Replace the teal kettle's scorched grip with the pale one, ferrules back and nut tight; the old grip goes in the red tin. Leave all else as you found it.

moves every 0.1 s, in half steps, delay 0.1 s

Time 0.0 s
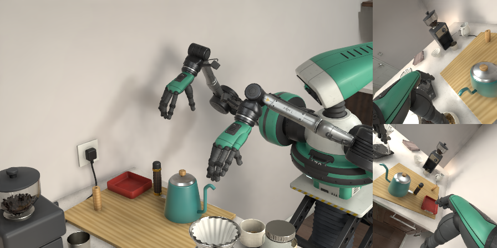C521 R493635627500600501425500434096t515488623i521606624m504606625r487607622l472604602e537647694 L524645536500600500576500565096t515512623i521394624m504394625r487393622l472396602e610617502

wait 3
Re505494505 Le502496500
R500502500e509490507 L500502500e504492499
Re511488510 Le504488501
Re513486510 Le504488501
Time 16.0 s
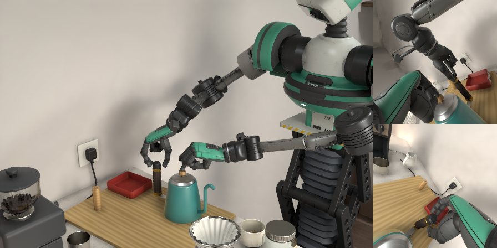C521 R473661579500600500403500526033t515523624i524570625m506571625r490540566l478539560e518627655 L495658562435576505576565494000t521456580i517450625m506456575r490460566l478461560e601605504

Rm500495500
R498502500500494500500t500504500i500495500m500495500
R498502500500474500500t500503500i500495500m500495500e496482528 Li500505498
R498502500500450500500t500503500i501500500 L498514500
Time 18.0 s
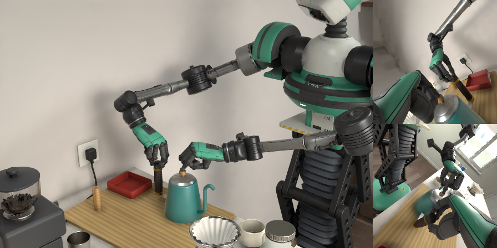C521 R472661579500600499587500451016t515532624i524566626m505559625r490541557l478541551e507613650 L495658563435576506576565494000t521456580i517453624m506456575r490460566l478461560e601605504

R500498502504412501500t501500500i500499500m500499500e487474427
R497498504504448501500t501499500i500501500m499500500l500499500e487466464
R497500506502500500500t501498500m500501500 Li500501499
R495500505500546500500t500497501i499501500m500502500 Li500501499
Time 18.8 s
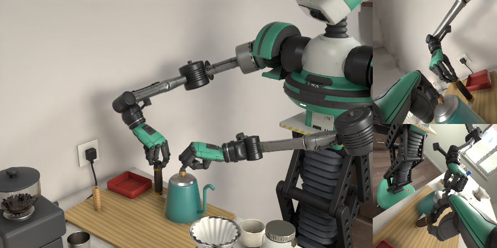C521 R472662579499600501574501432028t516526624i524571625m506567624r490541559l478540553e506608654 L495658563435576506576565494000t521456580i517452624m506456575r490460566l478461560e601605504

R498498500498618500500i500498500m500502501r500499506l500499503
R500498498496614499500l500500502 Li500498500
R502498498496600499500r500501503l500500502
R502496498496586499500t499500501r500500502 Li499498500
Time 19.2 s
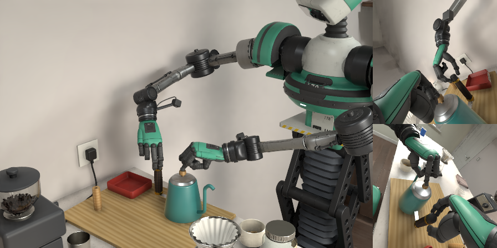C521 R472661580500600502501502400029t516525624i524569625m506569625r490540564l478539557e512600673 L495658563435576506576565494000t521456580i517451625m506456575r490460566l478461560e601605504

R501498496496580499500r500500502l501500502 Li499497500
R503500496496578499500
R502500498498576500500l501500502 L498514498i499497500
R502500498500580500500l500500501 Li499497500
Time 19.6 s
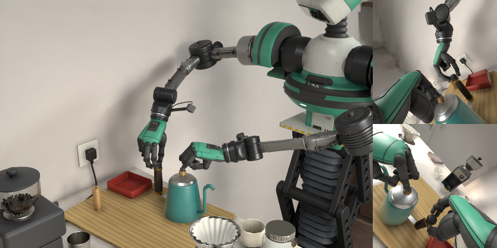C521 R473661580501600500445501416029t515525625i524569625m506569625r490540566l479539559e514596678 L495658563435576506576565494000t521456580i517451625m506456575r490460566l478461560e601605504

R499500496500590500500 Li499497500
R497500495500598500500e486540461 L496514497
R497500495502606500500 Li499497500
R497500495502608500500
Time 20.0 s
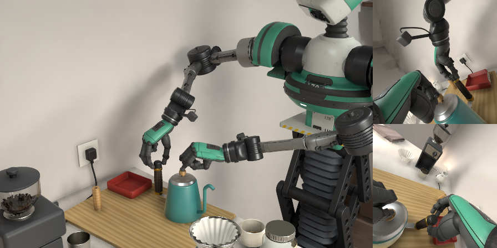C521 R473661580500600499403500474029t515525625i524569625m506569625r490540566l479539559e512604671 L495658563435576506576565494000t521456580i517450625m506456575r490460566l478461560e601605504

R496502497502592500500
R496502497502568500500 Li499497500
R498502498502536500500
R498502500502512498500 Li499497500
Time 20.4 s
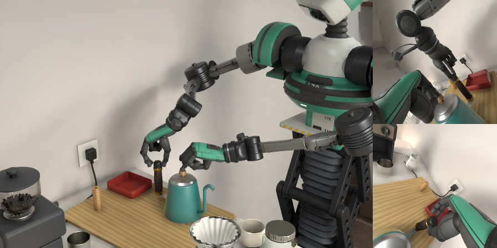C521 R473661579499600499403499525029t515525625i524569625m506569625r490540566l479539559e510614659 L495658563435576506576565494000t521456580i517450625m506456575r490460566l478461560e601605504

hold
Li499496500
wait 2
R496502497
R494502497
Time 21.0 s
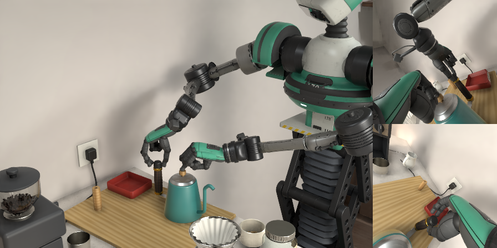C521 R473661579500600500403500526029t515525625i524569625m506569625r490540566l479539559e510614658 L495658563435576506576565494000t521456580i517450625m506456575r490460566l478461560e601605504

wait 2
R496502499 L496514497
hold
R498502502t500506500i500495500m500495500
R499504504
R499504506t500502500i500495500m500495500
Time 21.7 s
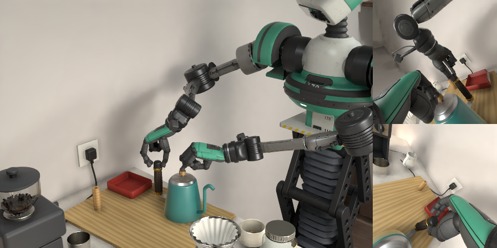C521 R473661579500600500403500525025t515527625i524567626m506567626r490540566l479539559e510614658 L495658563435576506575565494000t521456580i517449625m506456575r490460566l478461560e601605504

Rt501509497i499498499m500498498r500500499l500500499
R498502502500490500500t499503499i500499500m500499500l501500500
R498502500500466500500t499504499i500499500 Li500498500
R496502499500438500500t499506498i500497499m500498499 L496514497
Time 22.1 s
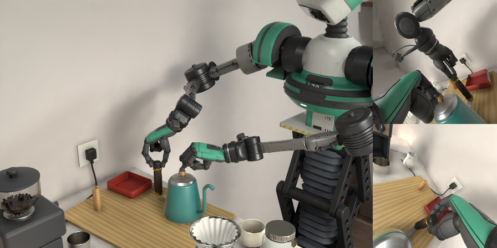C521 R473661580500600500402500519021t516529625i524565625m506564625r490540566l479539559e510612661 L495658563435576506575565494000t521456580i517448626m506456575r490460566l478461560e601605504

R498502502500410498500t500516495i499492498m500493497r500501498l500501498 Li500499500
R498500502500394498500t501522493i498490497m500490496r500500497l500500497
R498500502498392500500t501522493i498490497m500490496r500500497
R498500502496398499500t500520493r500500497l501500498
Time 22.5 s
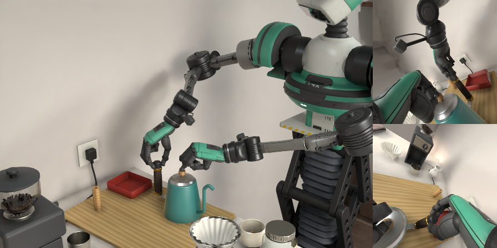C521 R473662580501600501411501454017t517531624i524563625m506564625r490540564l479539557e513600675 L495658563435576506575565494000t521456580i517449626m506456575r490460566l478461560e601606504

R496500501498410500500t500517494m500491496r500500497l501501498
R494498501498418502500t500515495i499492497m500493497l501501498 Li500499500
R494498499498422500500t499513496r500500497l500500498
R492498499498422500500t499512496l500500498 Li500500499
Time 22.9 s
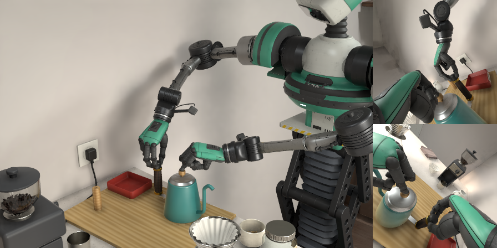C521 R473662580500600501459501409017t517532624i523564625m506564625r490540561l479540554e514596677 L495658562435576506575565494000t521456580i517449626m506456575r490460566l478461560e601606504

R492498499498420500500i499492498r500501497l500500498
R492498499498416500500t499514496i499491498m499492497l500501498
R492498497500402500500t499516495m499491497e476542434
R492500497500390500500r500501499e469538410
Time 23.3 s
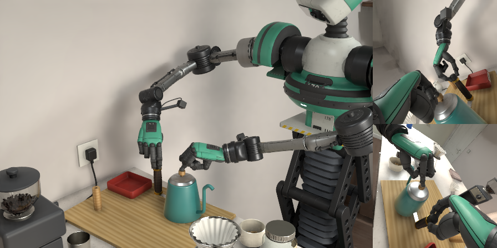C521 R473662580500600501519501402018t517531624i524564625m506564625r490541558l479540552e510603668 L495658563435576506575565494000t521456580i517449625m506456575r490460566l478461560e601606504

R495500495500384500500t499513496m500492497l500501499 Li500501499
R495500495500382500500t498511497i499492498r499501499 L498516498
R497500495500382500500t498510497i499493498m500493497r499501499 Li500501499
R499500496502390500500t499506498i499496498m500496498 Li500501499
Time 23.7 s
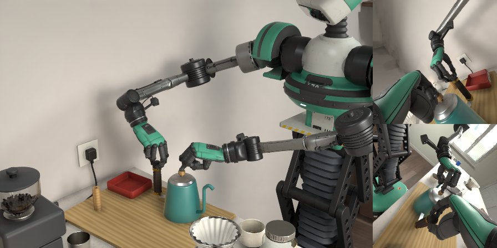C521 R472662579499600499587500451018t517531624i524564625m506564625r490542557l478542551e505608645 L495659563435576506575565494000t521456580i517448626m506456575r490460566l478461560e601606504

R499498496502412500500t500502500i500499500m500499500r501500500
R498498498502446498500t501500500i500501500m500501500
R498500498502496498500t500499500i500502500m500502500 Li500502499
R496500499502544500500i500502500m500503500e501500535 L498516498499500496500
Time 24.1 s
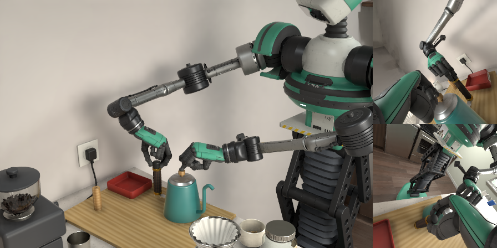C521 R472661579500600499600500501020t518529625i524565626m506564625r491542556l478542551e504608634 L495659563435576506575565494000t521456580i517449625m506456575r490460566l478461560e601606504

R496500501500584500500t499498499i500503500m500503500 Li500502499
R498500502500608500500i500503500 Li500502499
R498500502500616500500t500498500 Li500502499
R498500502498616500500t500498500m500501500r500499502l500499501e526478619 L498516498
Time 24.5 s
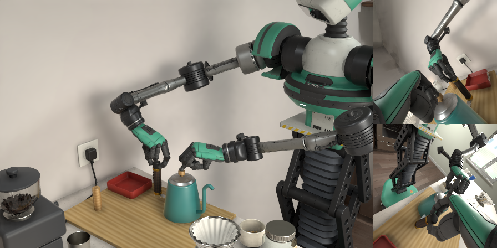C521 R472661579499600501580501440026t517527624i524568625m506568625r491542556l478542551e506608654 L495659563435576505576565493000t521456580i517449625m506456575r490460566l478461560e601605504

R500500502496616499500t499498500r499499504l501497503 L498514498
R500500502496612499500l500498505 Li500503499
R500500500496598499500r499501505
R502500498498586500500r500500505l500500502
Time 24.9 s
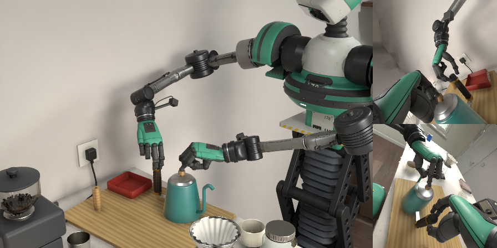C521 R472661580500600501509501400028t516525624i524569625m506568625r490541560l478539555e512599674 L495658563435576505576565493000t521456580i517449625m506456575r490460566l478461560e601605504

R502500498498580500500r500499505l501500502
R502500498498576500500
R502500498500576498500t499499501l500500502
R500502498500580498500l500500502 Li500503498
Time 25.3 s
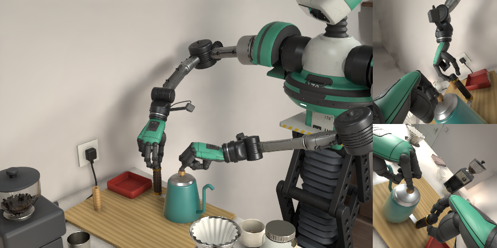C521 R473661580500600501451501413028t516525624i524569625m506568625r490540566l479539557e514595678 L495658563435576505576565493000t521456580i517449625m506456575r490460566l478461560e601605504

R498502498500590500500
R498500498500598500500l500500502
R496500497502606500500
R496502497502610500500
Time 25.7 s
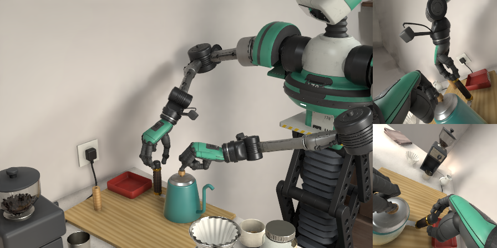C521 R473661580501600499407500464030t515524625i524569625m506569625r490540566l478539559e512604671 L495658563435576505576565493000t521456580i517449625m506456575r490460566l478461560e601605504

R496500497502592500500
R498500500504568501500
R498502500504538501500
hold
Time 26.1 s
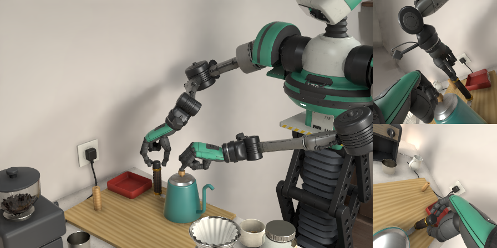C521 R473661580499600499403500523030t515524625i524569625m506569625r490540566l478539560e511615659 L495658563435576505576565493000t521456580i517449625m506456575r490460566l478461560e601605504

hold
hold
Rt500504500i499497500m501498500
R496502499t500506500i499495500m501496500
R496502499500500498500i500495500m500496500
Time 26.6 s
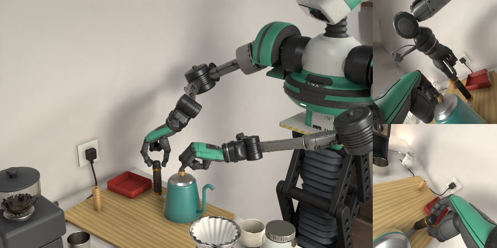C521 R473661580500600500403500526027t515526625i524567625m506568625r490540566l478539560e511615659 L495658563435576505576565493000t521456580i517449625m506456575r490460566l478461560e601605504

R498500500500496498500t500506499i500498500m500498500
R498500498500476500500t501518494i499493497m499494497r500501498l501500498
R498502500500450500500t503528489i498487495m499489495r500500497
R498502502500420500500t502524491i498488496m500491496l501501497e505442570
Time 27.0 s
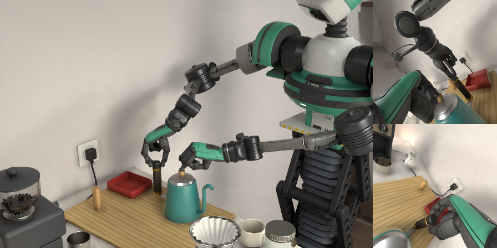C521 R473661580500600500401500513018t515531624i524565625m506563624r490540565l479539559e511612663 L495658563435576505576565493000t521456580i517449625m506456575r490460566l478461560e601605504

R498500502498398500500t502526490i498486496m500490496r500500497
R500498502498392498500r500500497l501500498
R500500500498396498500t502524491r500500497l500500498
R498500500498406500500t502520492i498488496m500490496r500500497l500500498 Li500503498
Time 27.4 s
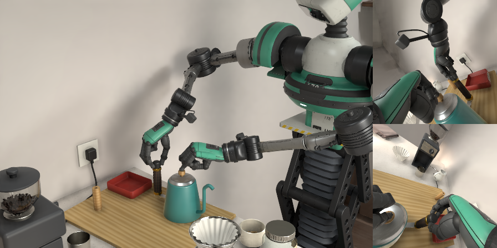C521 R473661580501600501418501443017t515533624i524565625m506564624r490540561l479540556e514598676 L495658563435576505576565493000t521456580i517449625m506456575r490460566l478461560e601605504

R498500500498416500500t502517494i498490497m500492497l500500498
R498498498498420500500t502514496i498491498m500494498r500501497l500501498
R498498498498422500500t501513496l500501498
R496500497498422500500t501512496m501495498r500501498l500501498
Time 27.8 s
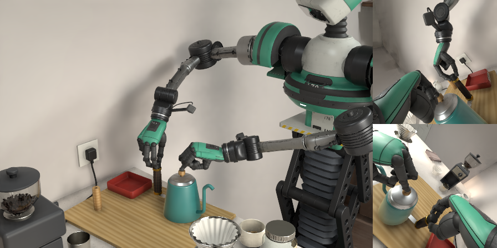C521 R472661580500600501467501405018t515532624i524565625m505564624r490540558l479540553e514597677 L495658563435576505576565493000t521456580i517450625m506456575r490460566l478461560e601605504

R496500497498420500500t501510497i499493498m501496499l500501498
R498500498500408500500t501509497i499494498m500497499r500501499 Li500502499
R498500498500394500500i499493498m500497499
R498500498500386500500m500496499r499501499
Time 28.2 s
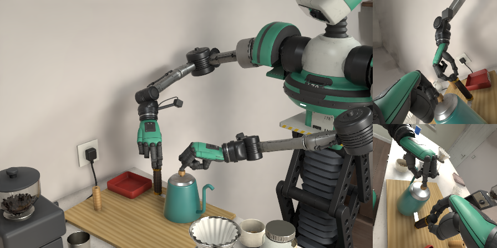C521 R472661580500600500532500405018t515531624i524565625m506564625r490541557l478542551e510606665 L495658563435576505576565493000t521456580i517450625m506456575r490460566l478461560e601605504

R499500496500384500500t502513496i499491497m500495498r499502499e471522386
R499500496502382500500t502516495i498490497m500493497 L500514498
R500500498502384502500t502515496i499492498m500495498r500501500
R500500498502404502500t500506498i499497499m500498499r500499500
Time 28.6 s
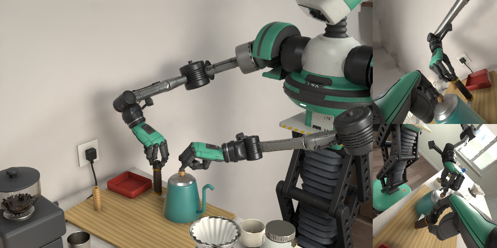C521 R472661579501600499593499463018t515531624i524564625m506562624r490543556l478542551e504609641 L495658563435576505576565493000t521456580i517450625m506456575r490460566l478461560e601605504

R500498498504430503500t499500500i500501500m500501500
R500498500504478501500t499499500i500502500m500502501
R498500502502528500500t499499500i500502500m500503500
R496502501502570502500t499499499i500503500m500503500e502504563
